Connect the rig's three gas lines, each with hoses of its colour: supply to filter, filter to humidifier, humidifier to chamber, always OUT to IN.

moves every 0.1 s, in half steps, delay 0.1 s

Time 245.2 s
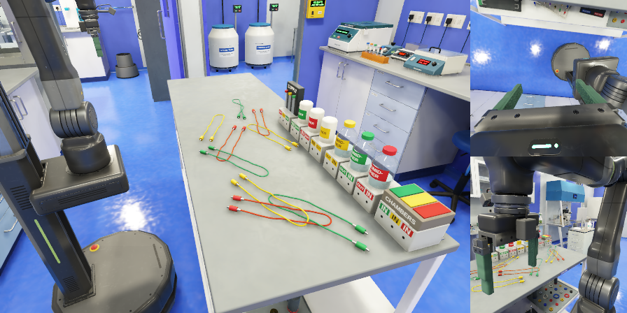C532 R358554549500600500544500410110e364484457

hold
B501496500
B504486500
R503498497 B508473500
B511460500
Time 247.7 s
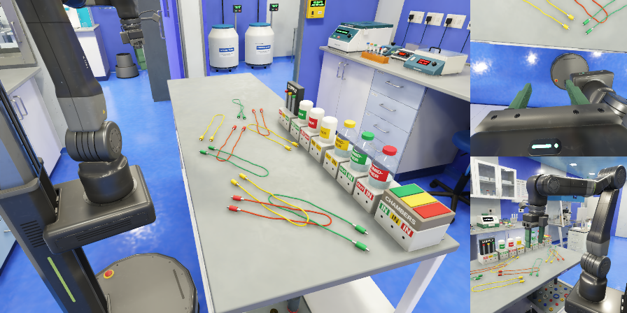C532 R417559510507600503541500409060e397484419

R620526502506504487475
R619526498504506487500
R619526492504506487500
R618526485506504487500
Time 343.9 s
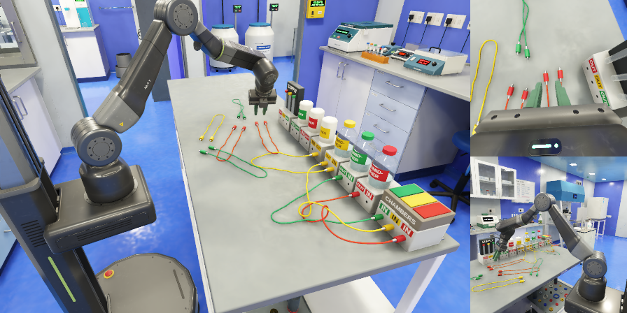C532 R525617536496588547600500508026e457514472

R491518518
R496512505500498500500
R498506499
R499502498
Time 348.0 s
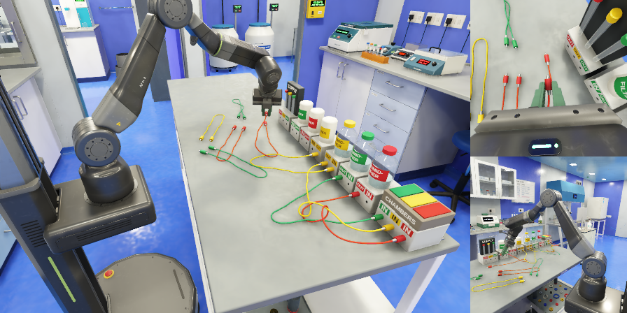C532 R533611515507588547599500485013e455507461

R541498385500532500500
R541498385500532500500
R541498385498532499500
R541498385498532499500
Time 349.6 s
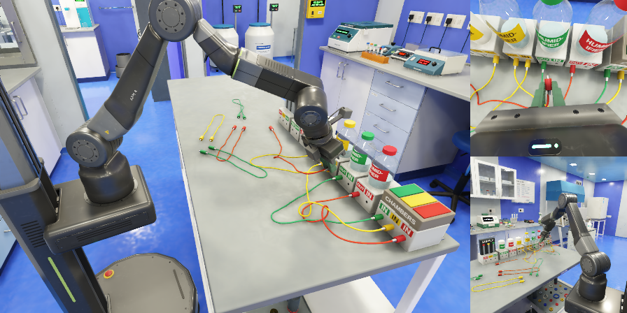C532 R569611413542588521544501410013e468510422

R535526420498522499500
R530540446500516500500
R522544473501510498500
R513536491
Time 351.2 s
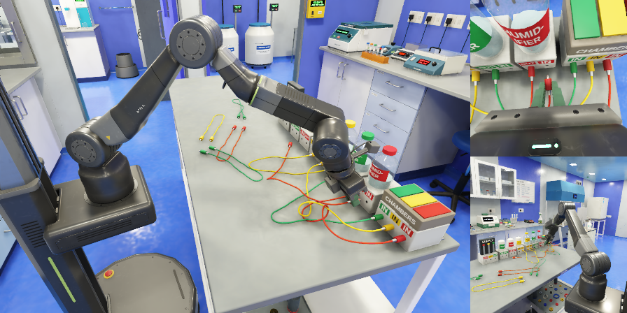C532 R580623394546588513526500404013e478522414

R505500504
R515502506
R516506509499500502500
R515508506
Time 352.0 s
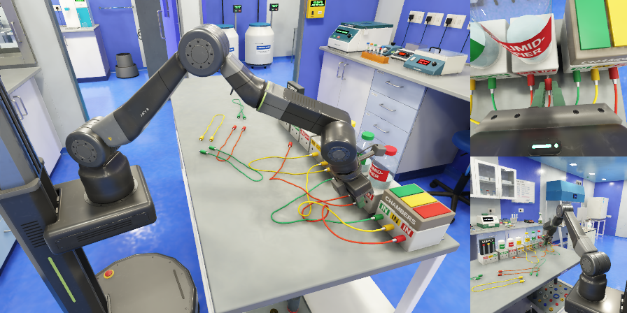C532 R585626396545589513526500404013e482527415

R505500504499500498500
R508496502
R512496503501500496500
R513496506
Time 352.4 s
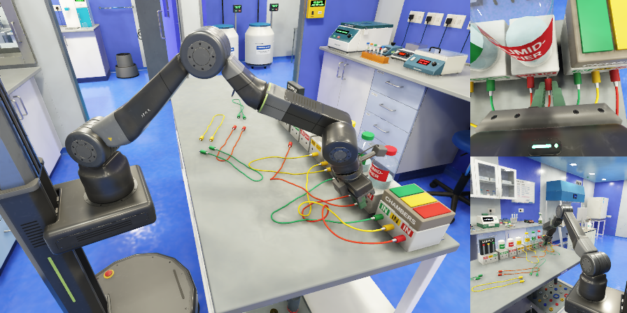C532 R586627396545589512527500404013e483528415

R517496505
R521496506500500494500
R523496508
R526496509502502492500
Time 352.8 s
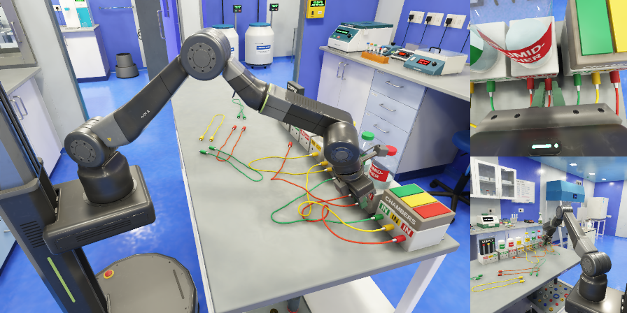C532 R586627396545588513527500404013e484529415

R531496509
R535496510501500490500
hold
hold
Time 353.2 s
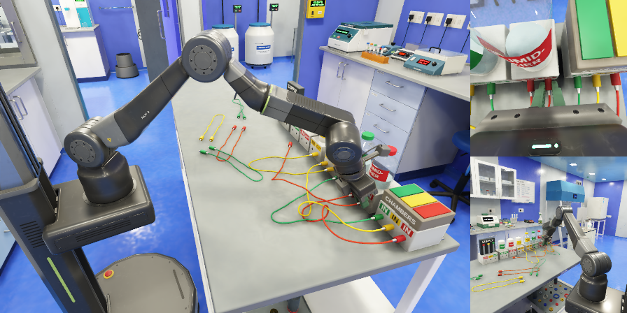C532 R588627396545588513527501404013e485530415

R509496505500502494500
R496498501499502498500
R494498500500500500500
hold
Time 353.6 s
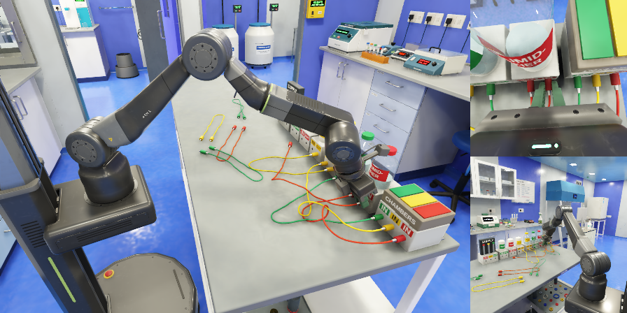C532 R588627396545588512526500403013e484529416

R495498503
hold
R496498501500500500513
hold
R494498500
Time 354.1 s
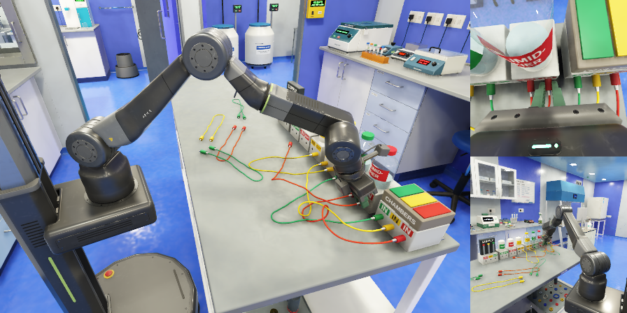C532 R588627396545588512526500403013e484529416

hold
hold
hold
R496494501
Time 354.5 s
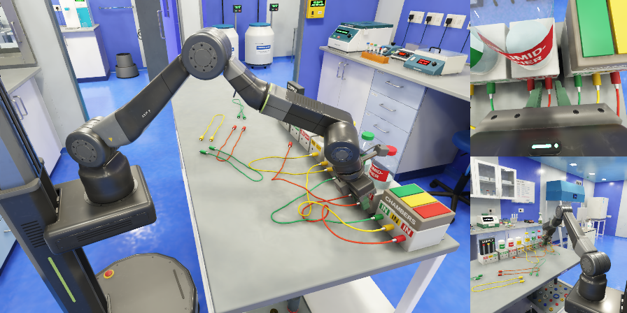C532 R587627396545588512526500403026e484529415

R490476499
R479456502500498500500
R468446526500490500500
R460450560500480500500
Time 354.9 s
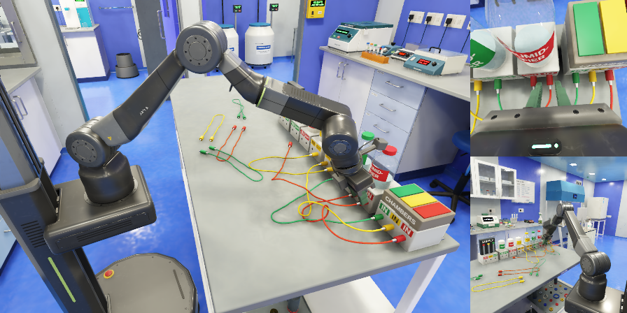C532 R584621397545588513527500404026e481525416

R458468592500470500500
R459484615500464500500
R461494624500462500500
R461498624500462500500
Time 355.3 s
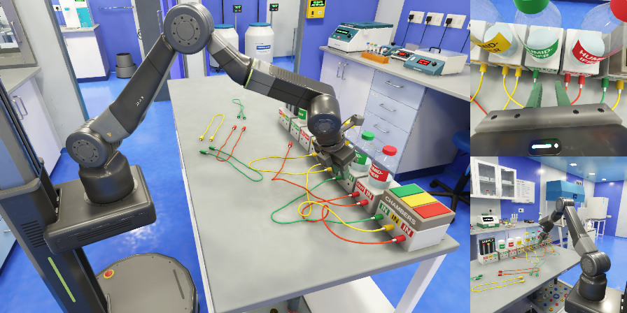C532 R576615418541588523549500413026e474516422

R461498624500462500500
R461498624500462500500
R461498624502462501500
R460498622502460501500
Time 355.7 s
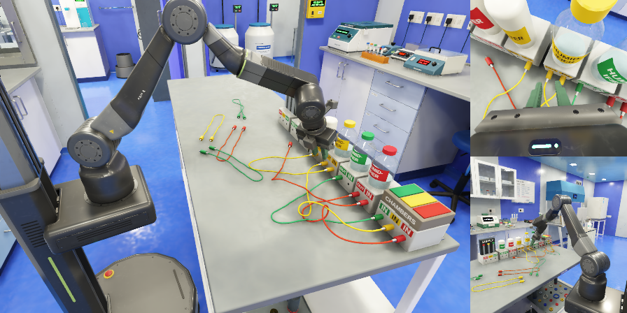C532 R568615445533588533572499430026e470513433

R460498622500460500500
R460498622500462500500
R461500616500464500500
R464504606502466501500
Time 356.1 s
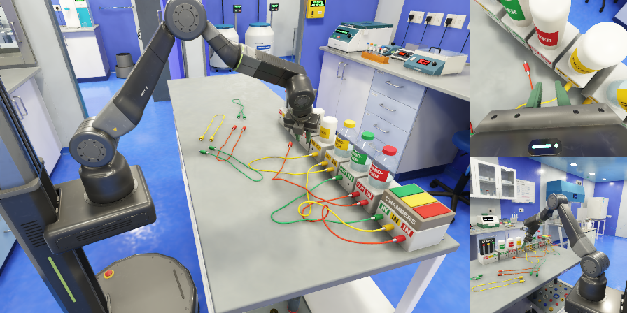C532 R559615472522588541589499454026e468512443

R472512584502474501500
R479520561500482500500
R488520534500488500500
R494516513
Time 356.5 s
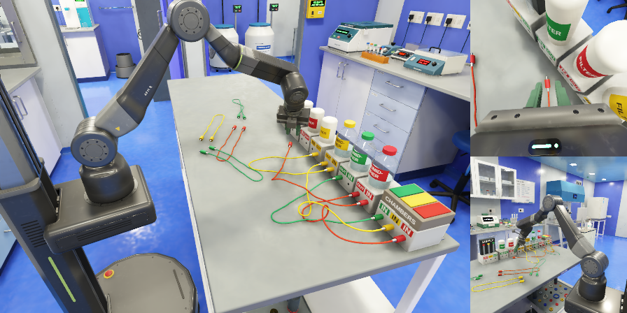C532 R554619489514589544596500471026e468514451

R497510503
hold
R498500499
hold
hold
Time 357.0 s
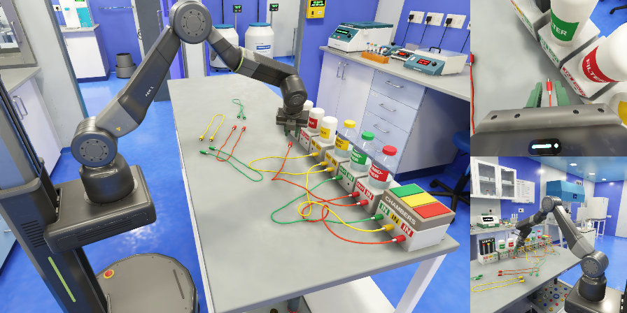C532 R554621490513588545596500472026e469516452

hold
hold
hold
R499498498
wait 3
R498514499
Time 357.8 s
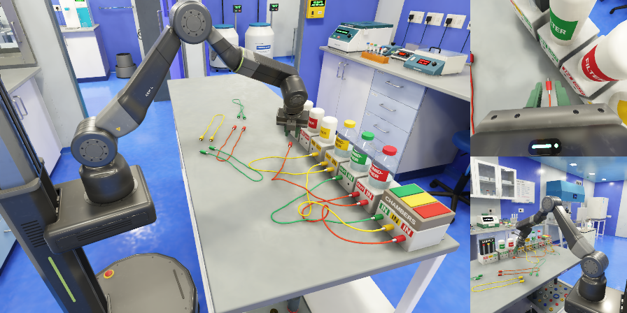C532 R554621489513588545596500472026e470516452

R498528499
R498536499
R498538499
R498532499
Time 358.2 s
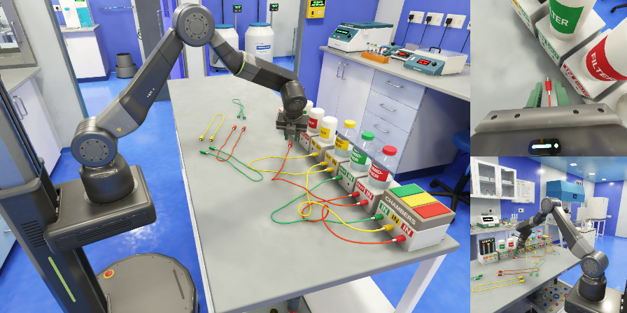C532 R554626489513588545596500472026e472518453

R498522499
R498512499
R498506499
hold
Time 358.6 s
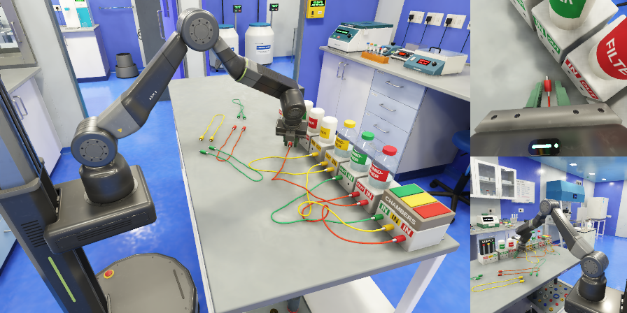C532 R554632489513588545596500472026e474521453

hold
R498498499500500500474
hold
hold
hold
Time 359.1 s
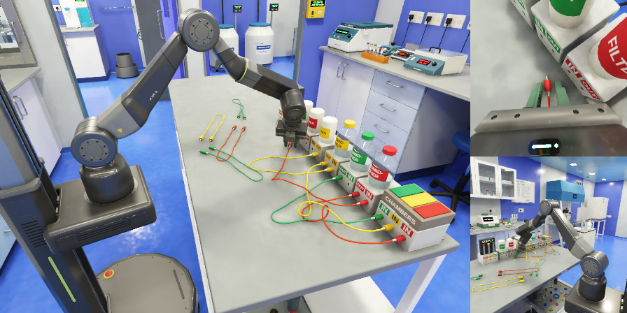C532 R554632489513588545596500472018e474521453

hold
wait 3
R498478501
R498454499500504500500
R497438495501516498500
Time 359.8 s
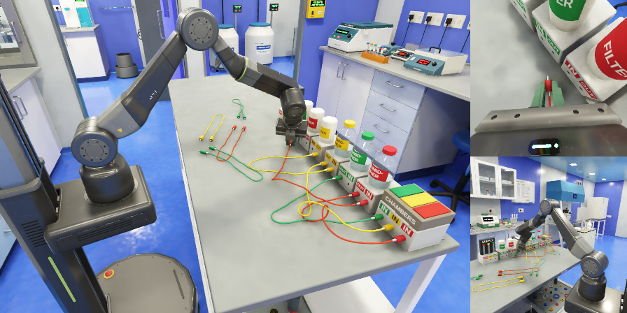C532 R554629489513588545596500472013e473520453

R497438489500530500500
R496454484500548500500
R496476478500562500500
R496490476500568500500
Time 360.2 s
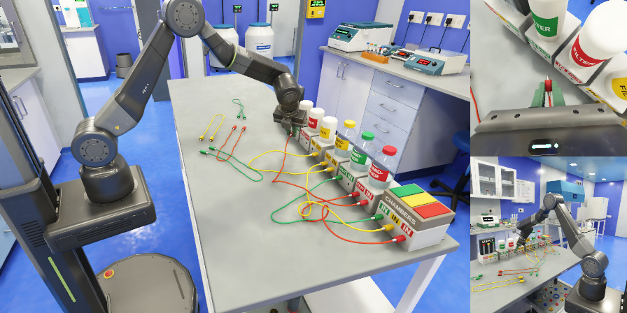C532 R554618487525588539584500446013e465512452

R496494476500568500500
R496498476498566499500
R498504477500560500500
R504512485501550498500
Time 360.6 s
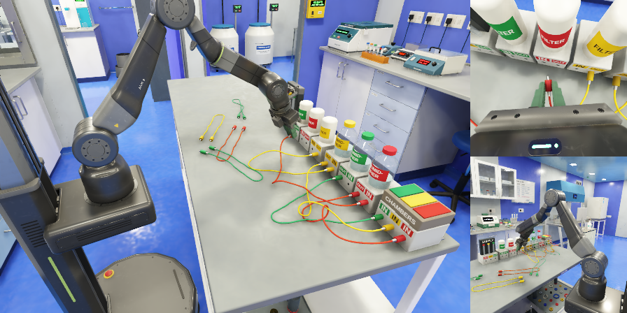C532 R553618481541589522548500412013e459507454

R509520490501536498500
R509520496500520500500
R509516498500510500500
R504508499
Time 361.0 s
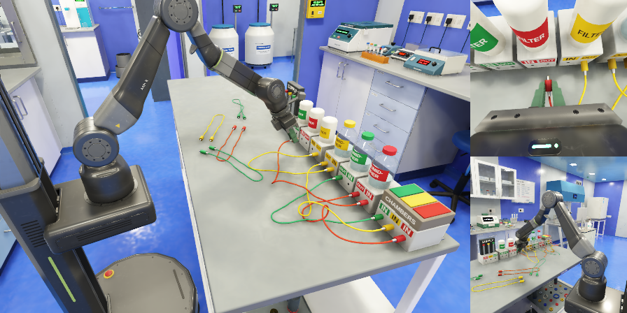C532 R555622480545588513527500404013e460509457

R501504498
hold
hold
hold
R508500502
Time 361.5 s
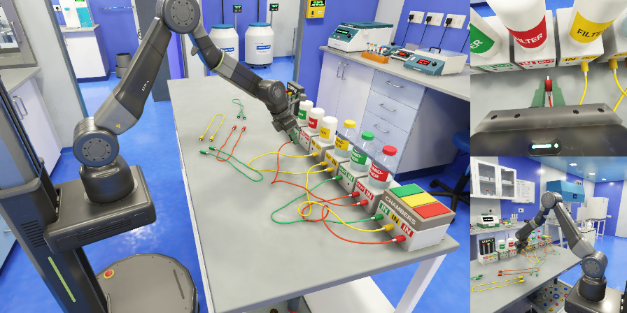C532 R556623480546588512526500403013e461510458

R519504505
R521510506
R517510505
R512510503
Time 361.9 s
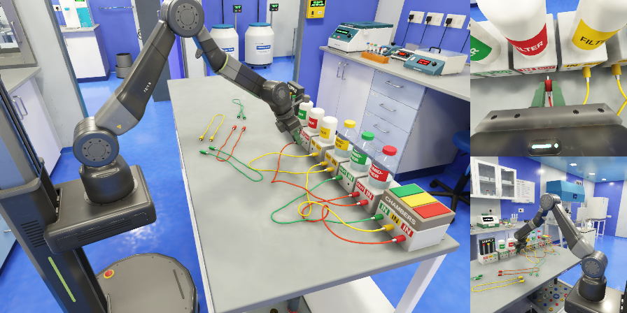C532 R560625481545588512526500403013e464513459

R508510502
R506508502
R506504502
R506500502
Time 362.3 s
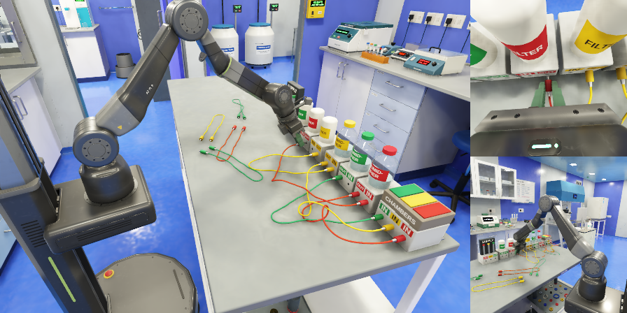C532 R562627481545588512526500403013e466515460

R508496502
R510496503501500498500
R513496504501500496500
R515496504502500494500
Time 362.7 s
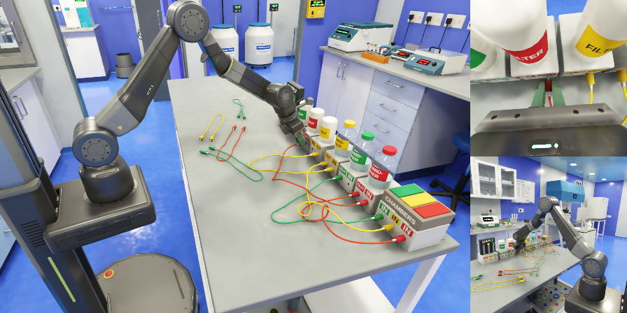C532 R563627482545588512526500403013e467516460

R519496505
R522496504502500494500
R526496505502500492500
R529496506
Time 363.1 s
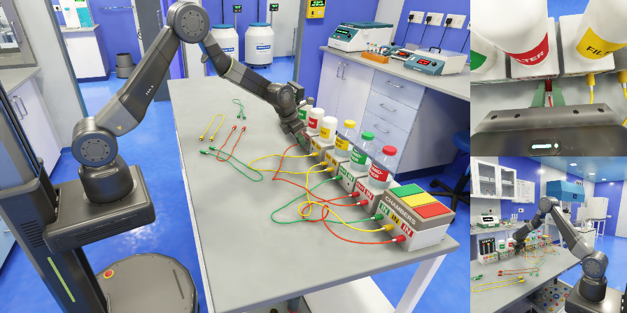C532 R564627482545588512526500403013e468517460

R533496507503500490500
hold
hold
hold
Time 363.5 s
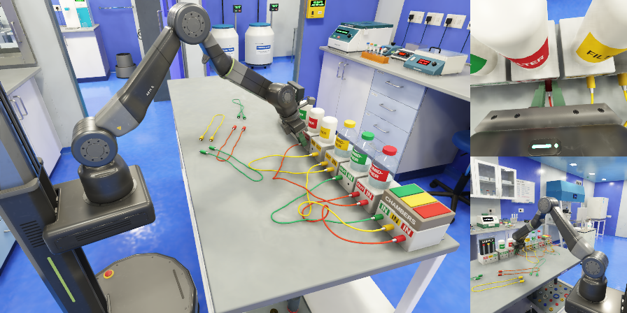C532 R565627482546588512526500403013e468518460

R510496501501500496500
R499498498500500500500
R495498496
hold
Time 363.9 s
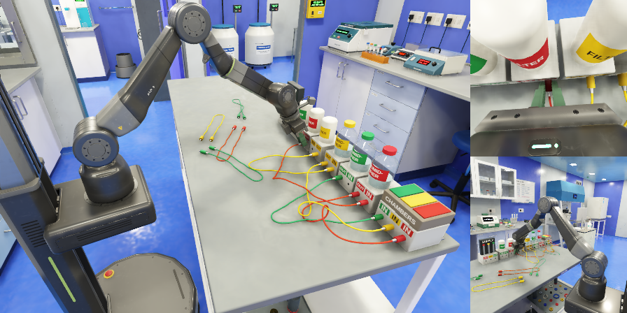C532 R565627482545588512526500404013e468517460

hold
R497498497500500500513
hold
hold
hold
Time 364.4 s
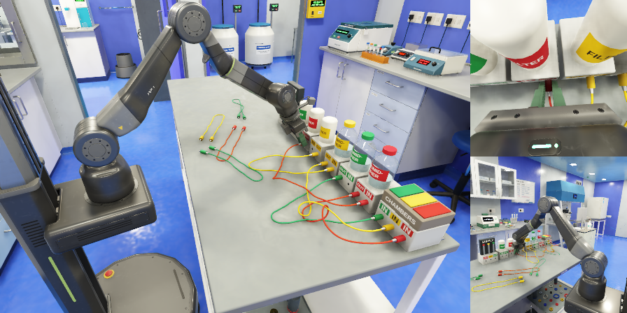C532 R565627482545588513527500404023e468517460

R496496499
R488478499
R478458496500496500500
R455446498500482500500
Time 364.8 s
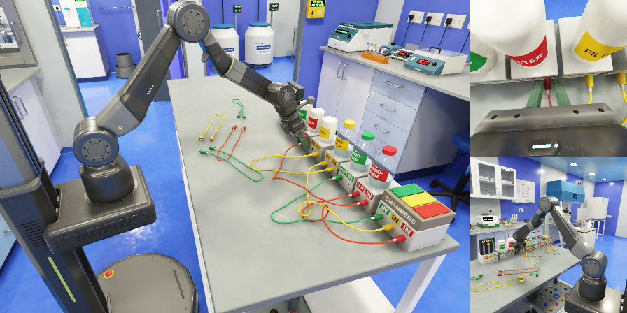C532 R563625482545588512526500404026e466515459

R434452500500464500500
R416466503500446500500
R407484507500432500500
R404496510499426502500
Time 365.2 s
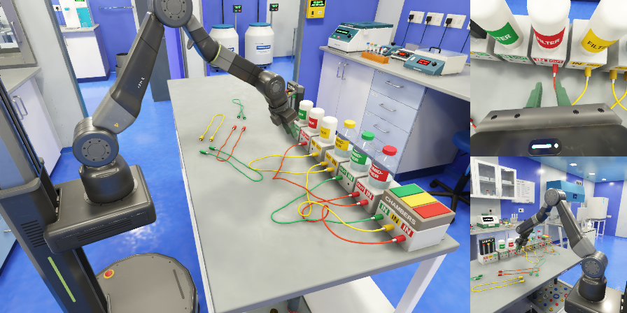C532 R550616482541588523550500413026e456505454

R404498510499424502500
R404498510502424501500
R402500508502424501500
R401500505499424502500
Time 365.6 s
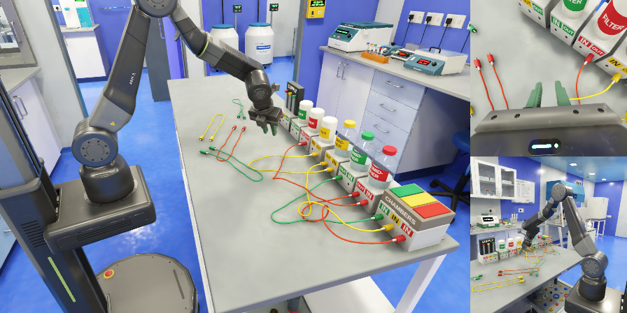C532 R530615484523588541588499453026e449499448

R401498505499424502500
R399500505499424502500
R401500504499424502500
R400500501499426502500
